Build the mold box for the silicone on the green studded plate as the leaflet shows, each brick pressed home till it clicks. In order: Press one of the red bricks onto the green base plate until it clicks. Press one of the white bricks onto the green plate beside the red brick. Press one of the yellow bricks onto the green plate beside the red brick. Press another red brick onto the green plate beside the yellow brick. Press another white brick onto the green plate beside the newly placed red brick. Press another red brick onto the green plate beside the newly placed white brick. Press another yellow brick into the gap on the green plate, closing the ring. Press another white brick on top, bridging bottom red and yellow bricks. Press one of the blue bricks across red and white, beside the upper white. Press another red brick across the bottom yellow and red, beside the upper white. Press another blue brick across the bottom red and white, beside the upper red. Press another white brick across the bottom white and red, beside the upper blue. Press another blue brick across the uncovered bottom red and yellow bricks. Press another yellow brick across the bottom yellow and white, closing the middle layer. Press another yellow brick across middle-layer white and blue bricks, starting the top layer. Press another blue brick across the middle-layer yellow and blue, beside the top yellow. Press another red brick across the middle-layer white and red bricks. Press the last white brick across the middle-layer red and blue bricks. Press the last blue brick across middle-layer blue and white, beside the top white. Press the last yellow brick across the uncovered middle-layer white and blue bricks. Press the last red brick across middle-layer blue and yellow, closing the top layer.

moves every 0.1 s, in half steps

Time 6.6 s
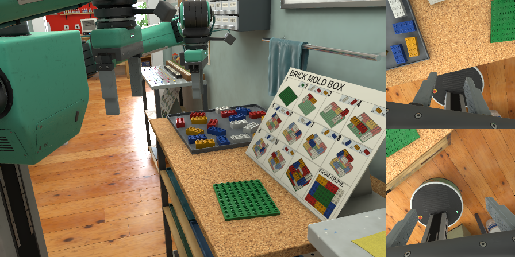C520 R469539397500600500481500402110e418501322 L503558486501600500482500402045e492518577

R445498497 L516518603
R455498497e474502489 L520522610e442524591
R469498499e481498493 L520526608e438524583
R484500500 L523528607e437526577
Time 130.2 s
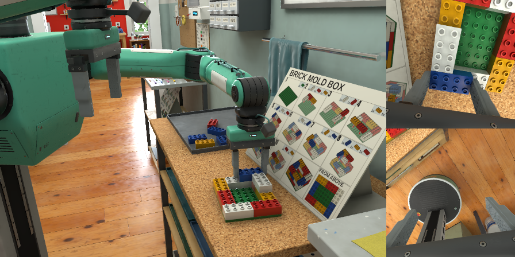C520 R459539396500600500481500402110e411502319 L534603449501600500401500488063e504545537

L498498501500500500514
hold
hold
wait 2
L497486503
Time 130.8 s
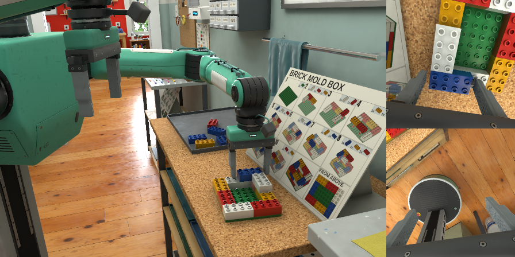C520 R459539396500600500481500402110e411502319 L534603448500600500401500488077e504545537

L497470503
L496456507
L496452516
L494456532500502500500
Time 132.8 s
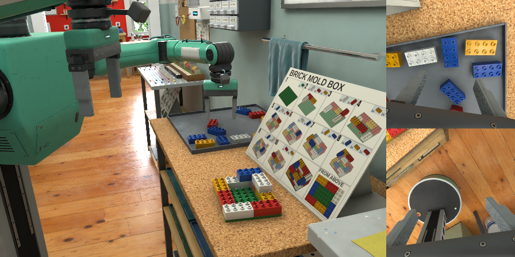C520 R459539396500600500481500402110e411503319 L522590532500600500401500511077e468539609

L484514607500508500500e424496555
L485518601500508500500e429496546
L486520596502508500500e435498539
L487520583502508500500e445498530
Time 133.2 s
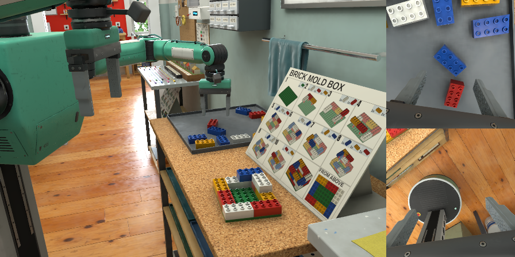C520 R459539396500600500481500402110e411503319 L519594554500600500401500517077e452539619

L488522571500508500500
L490520555500508500500
L491518543500508500500
L493512529
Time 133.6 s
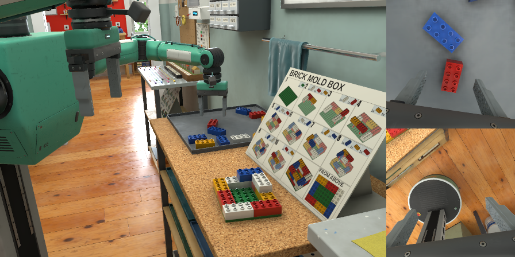C520 R459539396500600500481500402110e411502319 L517599566500600500403500523077e443539624

L496508517500502500500
L499502506
hold
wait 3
L499496498
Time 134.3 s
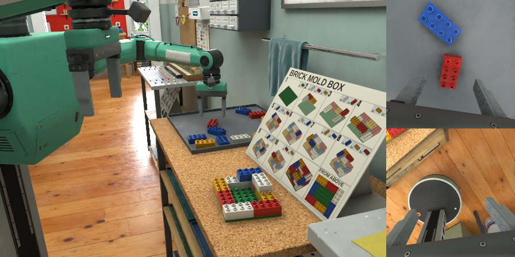C520 R459539396500600500481500402110e411502319 L516600569500600500403500524077e442539624

hold
L499498498
hold
hold
L498500500500502500468
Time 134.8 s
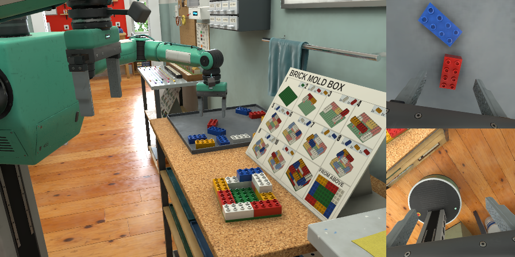C520 R459539396500600500481500402110e411502319 L517600568500600500403500524077e442539624

L500502502
L500502502
L498504500
L498510500
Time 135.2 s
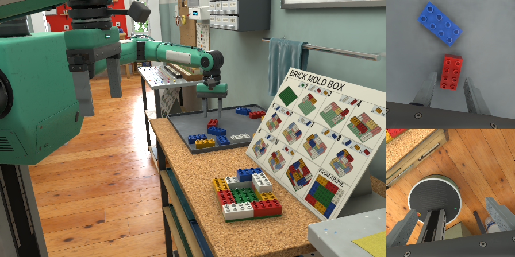C520 R459539396500600500481500402110e411502319 L517601569500600500403500525045e442539624

L498518500
L498524500
L496526499
L496522499
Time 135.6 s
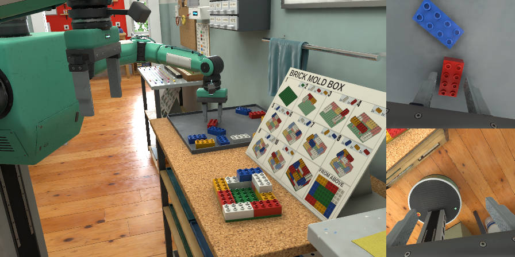C520 R459539396500600500481500402110e411502319 L517607569500600500403500525045e442540624

L498516500
L498508500
hold
hold
L498498500500500500460
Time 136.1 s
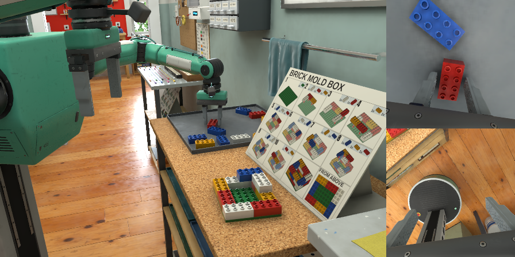C520 R459539396500600500481500402110e411502319 L517608569500600500403500525045e443540624

L498498500500500500460
L499498498500500498460
hold
L498494500
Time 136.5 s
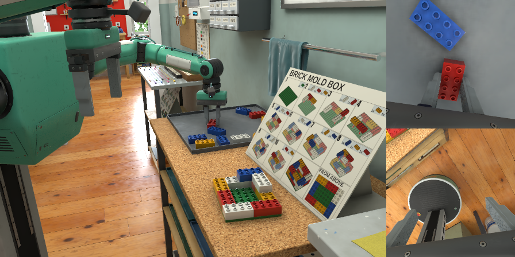C520 R459539396500600500481500402110e411502319 L517608569500600500403501525031e442540624

L498478500
L499460498
L500448494
L502444484500498500500
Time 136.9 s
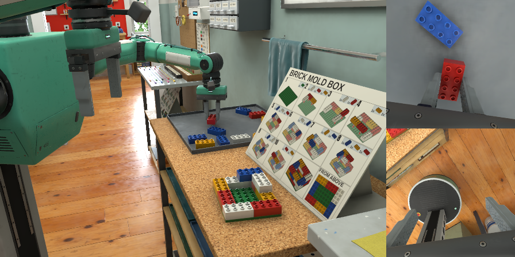C520 R459539396500600500481500402110e411502319 L517602568501600500403501525031e442539624

L505452464500496502500
L508464442501496502500
L512476420502494500500e563498470
L514482404500494500500e571496464
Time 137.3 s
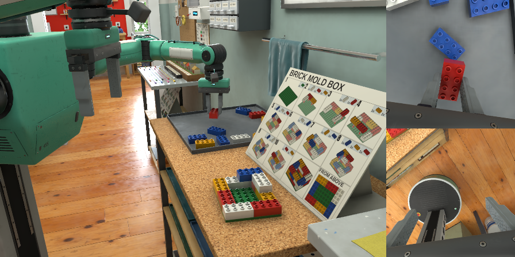C520 R459539396500600500481500402110e411502319 L519594557500600500402500521031e451539620

L514488392500494500500
L516494386500492500500
L516496385500492500500
L516494385498494500500
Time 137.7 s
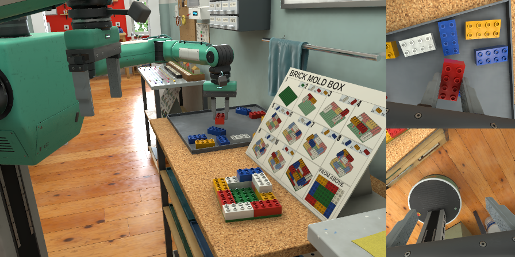C520 R459539396500600500481500402110e411503319 L522593534499600500401499516031e468540609

L516492385499494498500e581502423
L516492385500492498500e578498418
L516494385500492498500e573500415
L516494386500492500500e568500410
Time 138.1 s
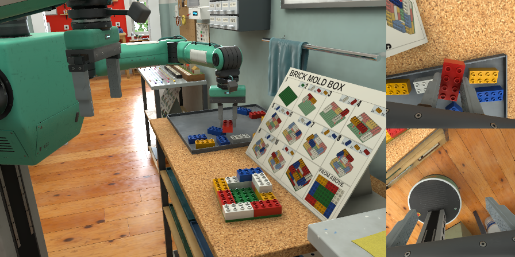C520 R459539396500600500481500402110e411503319 L526591509500600500401500511031e484540592

L516494386498494500500e563498402
L516494386498494500500
L516494386500492498500
L516494386500492498500
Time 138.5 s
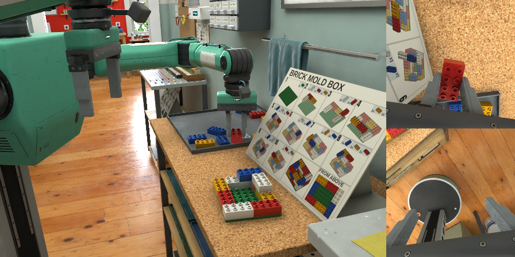C520 R459539396500600500481500402110e411503319 L530591485500600500400500506031e496540572

L516494385499494498500
L516496386498494500500e531498392
L518496387498492500500e527492383
L518496387500492498500
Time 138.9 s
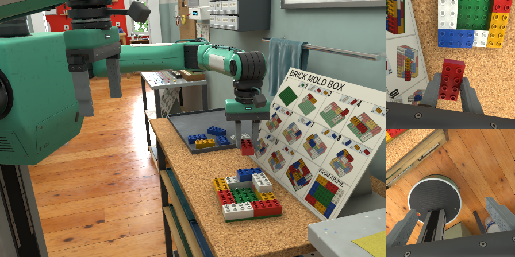C520 R459539396500600500481500402110e411503319 L534590464499600500400499501031e504539548

L516498386500494498500
L518498387499494498500
L515500397499492498500
L514500411499492498500
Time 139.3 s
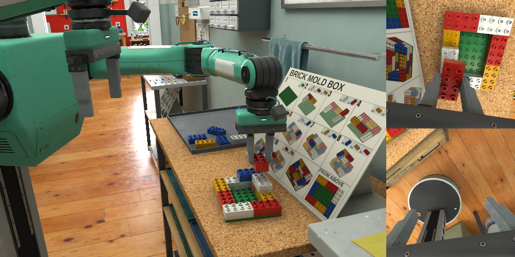C520 R459539396500600500481500402110e411503319 L538590437500600501400500495031e505539524

L512502427498492500500e488498415
L510504443498494500500e489494429
Re502500500 L506506458499494498500e489500446
L505508470499494498500
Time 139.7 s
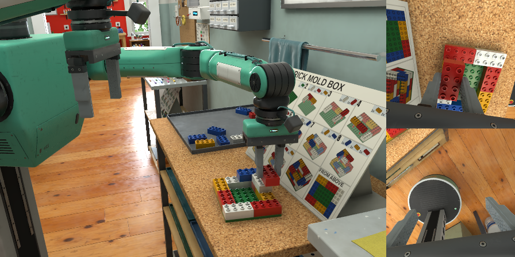C520 R459539396500600500481500402110e411503319 L540592423500600500400500490031e502539509

L504506484
L500512492500498500500
L500508498
L498508501
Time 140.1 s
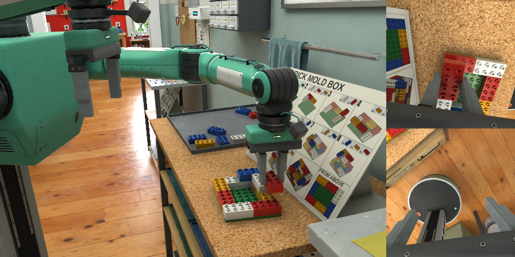C520 R459539396500600500481500402110e411502319 L541594420500600500401500488031e502540505

L497508503
L497506503
L500502502
L500500502
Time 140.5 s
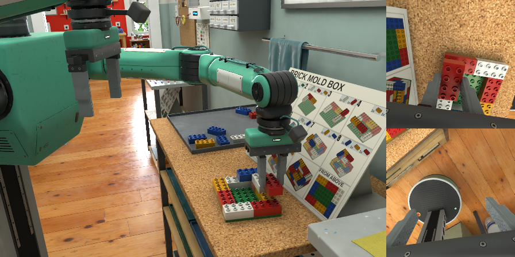C520 R459539396500600500481500402110e411502319 L541595420500600500401500488031e502541505

L498500501
hold
hold
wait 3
L499498506
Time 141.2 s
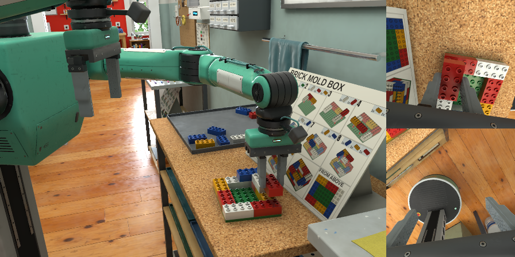C520 R459539396500600500481500402110e411502319 L541596420500600500401500488031e502541505

hold
hold
hold
L497508503498500500500
L497520503496500501500
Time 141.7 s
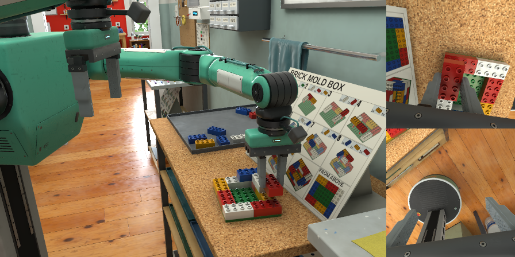C520 R459539396500600500481500402110e411502319 L541596421500600500401500488031e502541506

L499526504
L499522506
L499516506
L497514503
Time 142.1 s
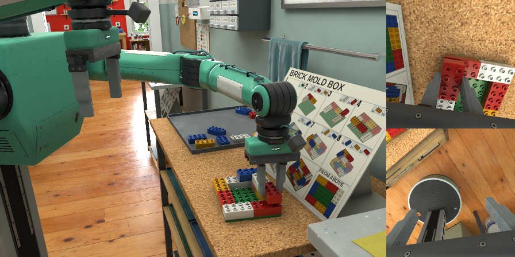C520 R459539396500600500481500402110e411502319 L541601421499600498401499488031e502545507

L498518501
L498522501
L498530501
L498540501
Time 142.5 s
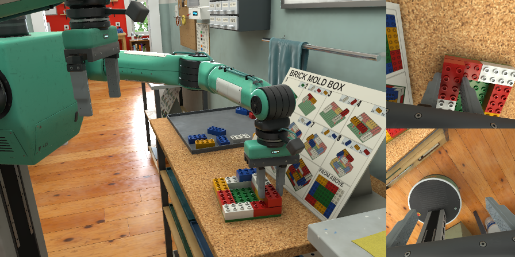C520 R459539396500600500481500402110e411502319 L541603421500600498401500488031e502546507

L498536501
L498534501
L498522501
L498508501
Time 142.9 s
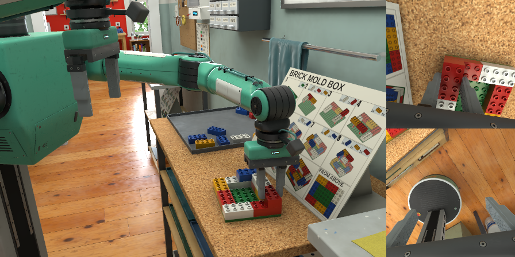C520 R459539396500600500481500402110e411502319 L541603421500600498401500488031e501546507

L498506501e500494498
Le499496496
L497504503
hold
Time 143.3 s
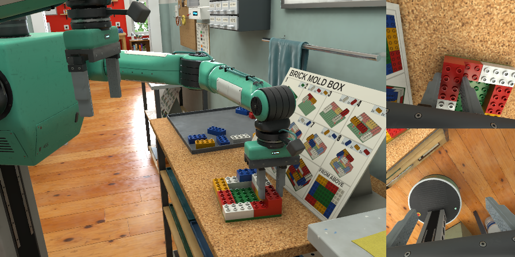C520 R459539396500600500481500402110e411502319 L541603421500600498401500488031e502545507

L500498502500500500500
hold
hold
hold
